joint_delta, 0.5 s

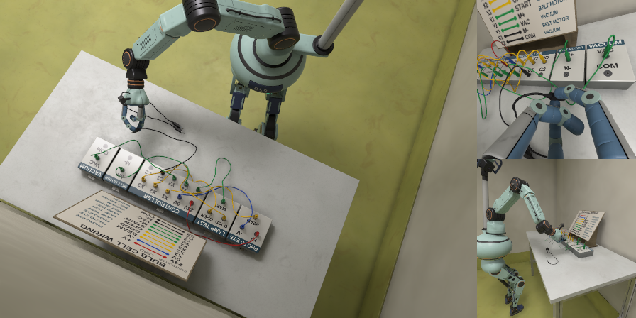R joints 70 47 96 87 62 3, 361 -487 127, 84 7 -53, -37 -64 -68, 18, tips 0 29 101, 8 1 142, -14 5 144. Torso joints 269. Base. Camera 889 -211 1531, -31 8 -95, -9 99 11

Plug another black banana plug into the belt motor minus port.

R502502510555505672485i491502496m511496495
